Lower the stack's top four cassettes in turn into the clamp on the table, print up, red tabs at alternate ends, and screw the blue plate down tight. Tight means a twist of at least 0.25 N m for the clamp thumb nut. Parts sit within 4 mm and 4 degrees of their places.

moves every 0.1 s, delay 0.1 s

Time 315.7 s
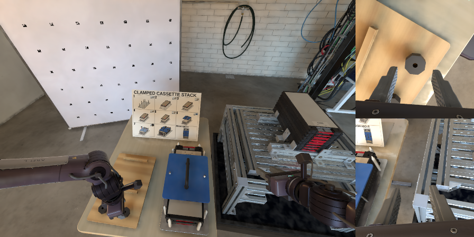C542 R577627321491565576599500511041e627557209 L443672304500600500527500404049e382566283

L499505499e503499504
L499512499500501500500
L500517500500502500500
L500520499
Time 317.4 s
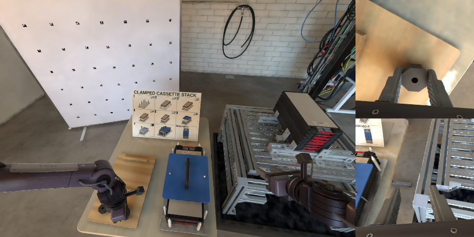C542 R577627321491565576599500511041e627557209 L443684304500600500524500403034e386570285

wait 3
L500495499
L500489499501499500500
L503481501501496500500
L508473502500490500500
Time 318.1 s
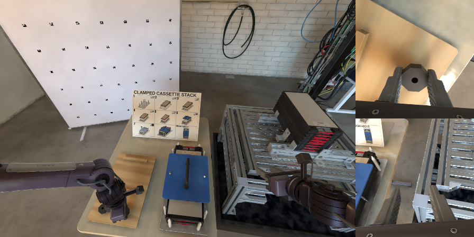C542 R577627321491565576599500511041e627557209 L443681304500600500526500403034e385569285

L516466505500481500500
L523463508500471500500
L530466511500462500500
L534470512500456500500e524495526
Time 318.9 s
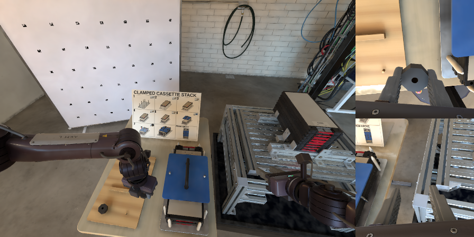C542 R577627321491565576599500511041e626557209 L468655312500600500598500479034e398564298

L537482513500447500500e540473524
L536487513500447500500e537486518
L535491512500447500500e537489514
L535492512501447499500e537492511
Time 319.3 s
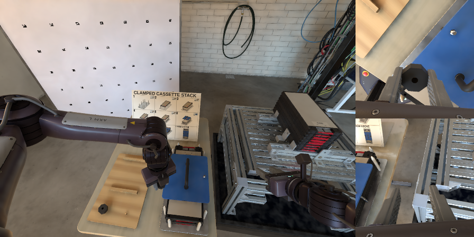C542 R577628321491565576599500511041e626557209 L484649318500600500583500556034e415554308

L535493512501447499500e536490509
L535492512500447499500e538488507
L535493512500446500500e540490505
L535494512500446500500e538496503
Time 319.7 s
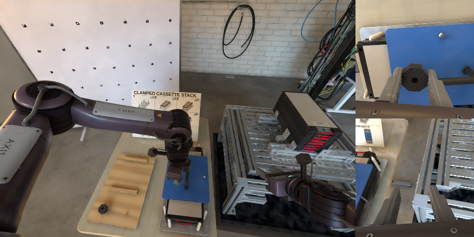C542 R577627321491565576599500511041e626557209 L500645324500600500516500599034e431548312

L534496512500447499500e536500501
L532500511501447499500e536505499
Re500501501 L530505510501447500500e534507497
L529508510500447499500e533512497
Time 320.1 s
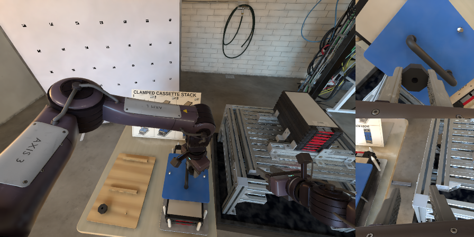C542 R577627321491565576599500511041e626557208 L517645330500600500431500572034e451548312

L527509510501451499500
L524509508501456499500
L516506505500469500500
L508502502500483500500
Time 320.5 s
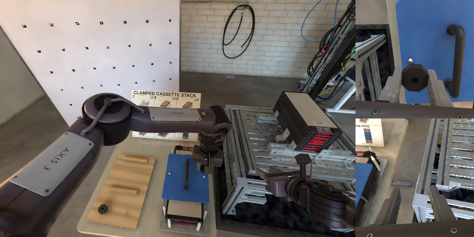C542 R577628321491565576599500511041e626557209 L527649333500600500402500520034e460555311

L502500501501493499500
hold
L498499499500499500500
hold
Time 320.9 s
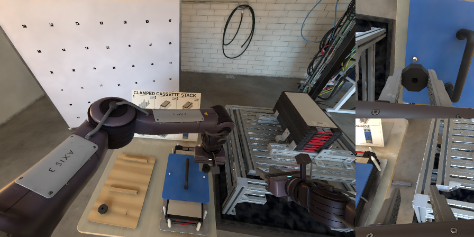C542 R577628321491565576599500511041e626557209 L529650334500600500400500510034e462557310

L500499498
hold
hold
L498499499
L497499499
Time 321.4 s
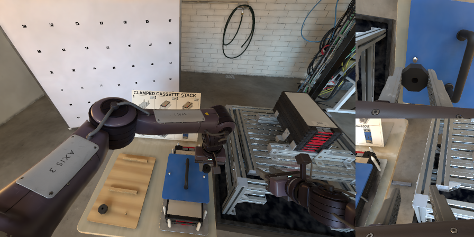C542 R577628321491565576599500511041e626557209 L529650334500600500400500509034e463557310

hold
hold
hold
L499503499
L499508499
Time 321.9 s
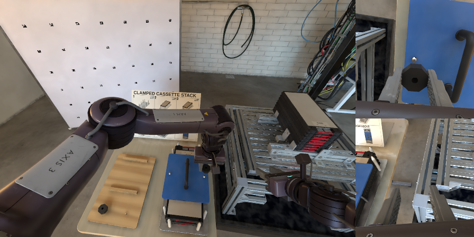C542 R577628321491565576599500511041e626557209 L529650334500600500400500509034e463557310

L500514499500499500500
L500518499
L499517499
L499513499
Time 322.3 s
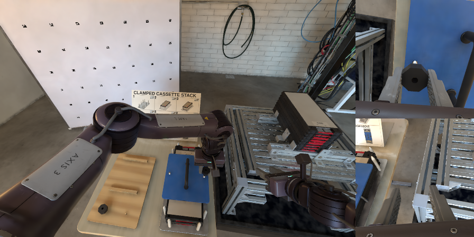C542 R577628321491565576599500511041e626557209 L529657334500600500400500508034e464562309

L499509499
L499506499
L499503499
L499501499500503500500
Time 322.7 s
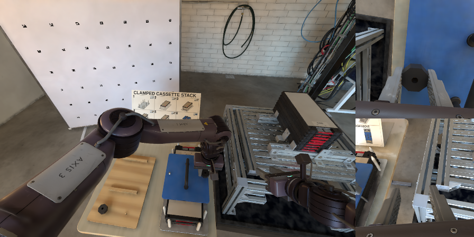C542 R577628321491565576599500511041e626557209 L529661334500600500400500508034e465564309

L499500499500522500500e505493499
L499499499500543500500
L499498499500553500500
L499498499500554500500e509483498
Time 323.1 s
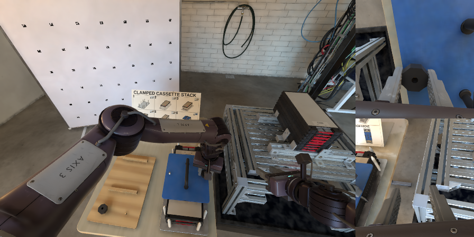C542 R577627321491565576599500511041e626557209 L529661334500600500409500541034e466561309

L499498499500554500500e508487498
L499498499500554500500e504497499
L498498499500554500500e503499500
L498498499500555500500e503500500
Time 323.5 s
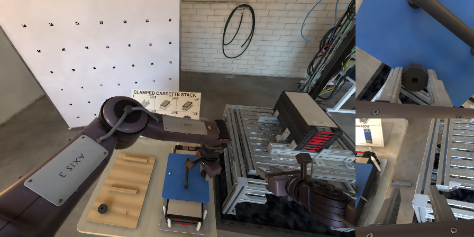C542 R577627321491564576599500511041e626557209 L529661334500600500469500595034e468556308

L498498499500555501500e504501498
L498498499500554500500e503500500
L499498500500554500500e504500499
L499498500500554501500e503502499
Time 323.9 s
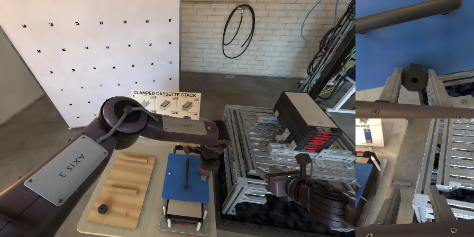C542 R577627321491565576599500511041e626557209 L529661334500600500550500587034e468555308

Re500499502 L499498500500554501500e504501498
L499498500500555501500e503501499
Re502495505 L499498500501555500500e504500499
L499498500501555500500e503500500
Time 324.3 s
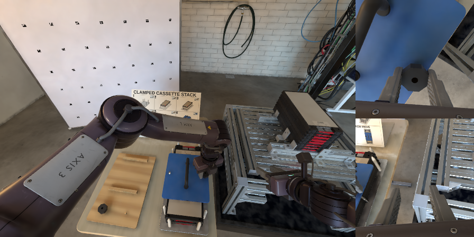C542 R577625321491565576599500511041e626556208 L529659334500600500599500511034e468554309

L499498500500554501500e505501498
Re500500501 L499498500501554500500e503502499
L499498500501555500500e503499500
L499498500501555500500e503499499
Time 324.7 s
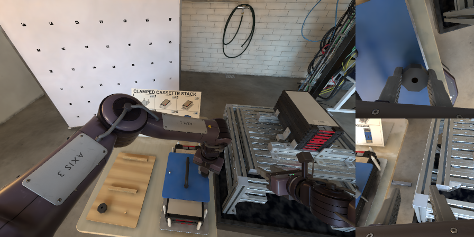C542 R577626321491565576599500512041e626557208 L529660334500600500581500442034e468555309

R499501498 L500498500501554500500e502502499
L500498500500554500500e504500498
L500498500500555500500e503501498
L500498500501555500500e503501500
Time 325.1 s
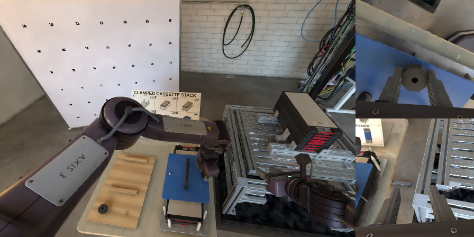C542 R577627321491565576599500511041e626557209 L529662334500600500512500401034e468556308

L500498499500555500500e503501499
L500498499500555500500e504499499
L500498499500554500500
L500498499500550500500
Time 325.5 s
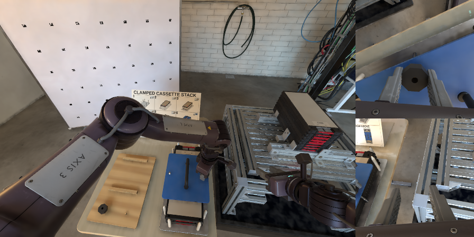C542 R577627321491565576599500511041e626557208 L529661334500600500434500425034e468555308

L499498499500531500500
L499498499500511500500
hold
hold
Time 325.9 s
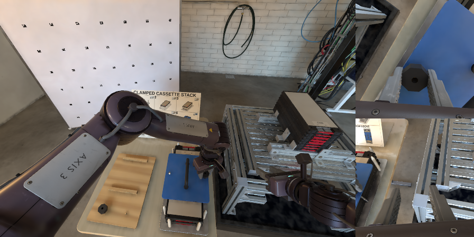C542 R577627321491565576599500511041e626557209 L529661334500600500407500464034e470552308

L499498499500500500511
hold
hold
hold
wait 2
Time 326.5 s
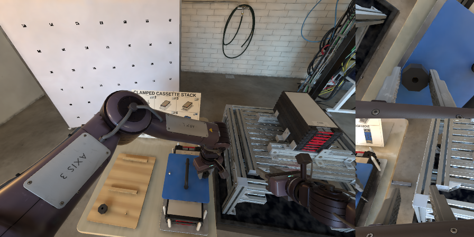C542 R577627321491565576599500511041e626557209 L529661334500600500406500465045e470551307

L499500499500496500500
L499500499500477500500
L499499498500456500500
L498499498501447500500
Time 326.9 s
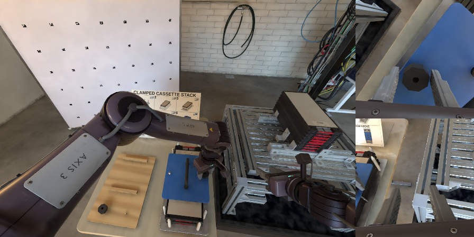C542 R577627321491565576599500511041e626557209 L529661334500600500413500451045e470553308

L498500499501445500500
L499500499500445499500
L499499499500445499500
L499499499500445500500
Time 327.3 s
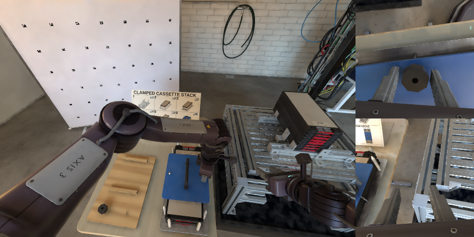C542 R577627321491565576599500511041e626557209 L529661334500600500478500403045e466560309

L499499499500445500500
L498499499500445500500
L498499499500446500500
L499500498500446500500
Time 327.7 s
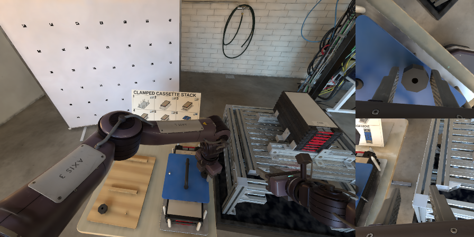C542 R577627321491565576599500511041e626557209 L529661334500600500558500419045e464566309

L499500499501445500500
L499499499501445500500
L499499499500445500500e503504498
L499499499500445500500e504497499
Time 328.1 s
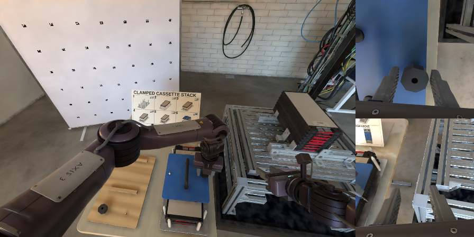C542 R577627321491565576599500511041e626557209 L529661334500600500599500489045e463572308

L499499499500445500500
L499499499500445500500e503499499
L498500498500445500500
L499499499501445500500e502500499
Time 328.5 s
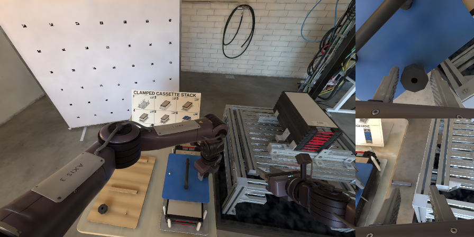C542 R577627321491565576599500511041e626557208 L529661334500600500567500575045e463572308

L499499499500445500500e504498499
L499498499500445499500e503500500
L499499499500445500500e502502498
L498500499500445500500e503499499
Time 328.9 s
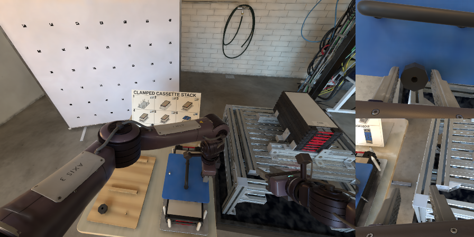C542 R577627321491564576599500511041e626557209 L529661334500600500499500600045e463572308

L499499498500445500500e502499499
L499499499500445500500e502499499
L499499499500449500460
L499499499500469500460
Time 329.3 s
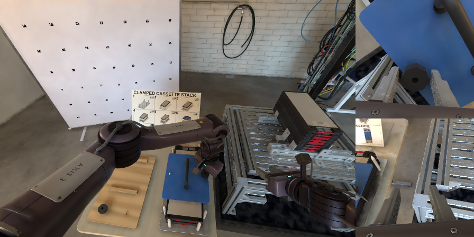C542 R577627321491565576599500511041e626557209 L529661334500600500418500558045e463572308

L499500498500490500460
hold
hold
L499499499500500499464
